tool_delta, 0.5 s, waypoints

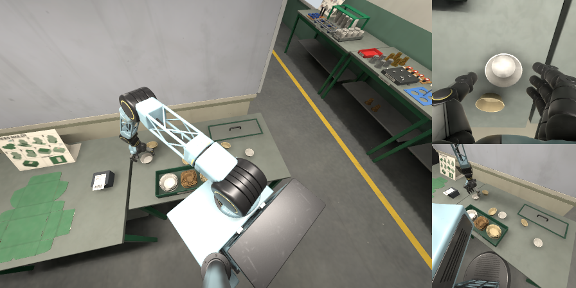R -567 1102 588, -2 100 0, -98 -2 -19, 111, tips 0 -68 176, 30 66 178, 0 66 178, -30 65 178. Base. Camera 1184, 0 85 53, 100 0 0

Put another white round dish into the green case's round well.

R500501533499500500486t500506500i500490500m500491500r500491500
